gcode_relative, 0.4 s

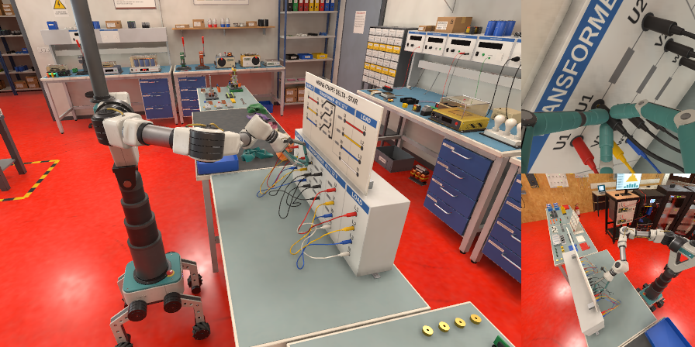R 779 -192 1030, 76 -5 -65, -65 4 -76, 6, tips 0 -6 194, 10 3 197, -11 4 197. Base. Camera 258 -1279 1619, 24 85 -48, 96 -28 -1

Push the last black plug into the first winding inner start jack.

G91 G1 X-14.4 Y1.3 Z-2.4 A-1.0 B-22.4 C0.0 S26.0
M100 (thumb) 0.0 -22.1 10.0
M100 (index) 28.4 17.5 13.9
M100 (middle) -28.6 18.4 14.1
